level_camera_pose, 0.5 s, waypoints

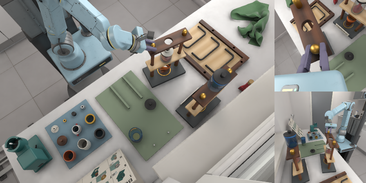R 30 739 475, 80 59 13, 16 0 -99, 20. Base. Camera 1055, -5 93 35, 100 5 0
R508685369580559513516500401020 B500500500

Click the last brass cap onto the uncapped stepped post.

R508684369580559513516499401033
